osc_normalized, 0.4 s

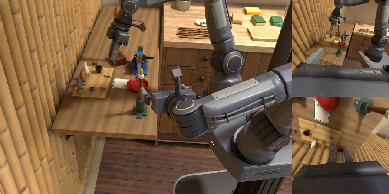R 539 -249 217, 30 6 -95, -19 98 0, 20. L 420 152 325, 5 -94 -33, -100 -5 -1, 110. Base. Camera 611 853 860, -16 -77 -61, -99 17 4

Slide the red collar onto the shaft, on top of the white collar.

[-0.382, 0.412, 0.162, -0.002, 0.005, -0.047, 1.00, 0.000, 0.000, 0.000, 0.000, 0.000, 0.000, -1.00, 0.000, 0.000, 0.000]
